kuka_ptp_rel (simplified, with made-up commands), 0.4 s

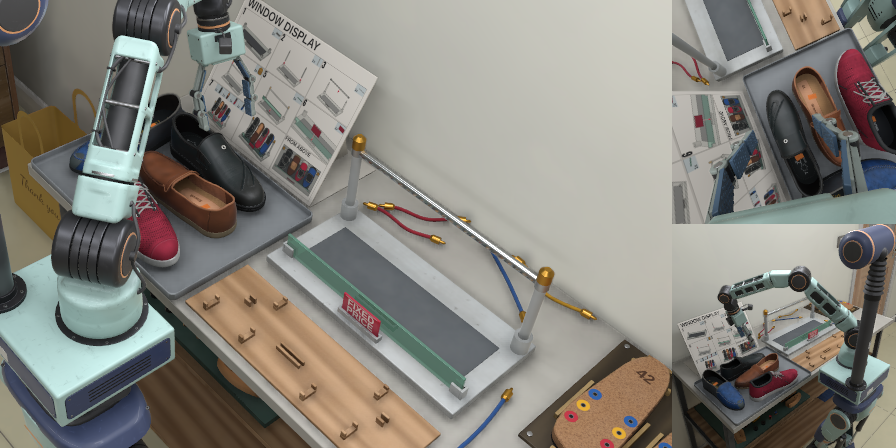R joints -35 42 1 70 -13 82 -42, 506 266 194, -5 -31 -95, -99 15 0, 95. Torso joints 431. Base. Camera -500 -941 1380, 55 48 -68, 72 -69 10

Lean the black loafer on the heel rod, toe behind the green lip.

PTP_REL {A1 -3.57, A2 7.51, A3 1.22, A4 -6.67, A5 -3.09, A6 -0.42, A7 -2.10}
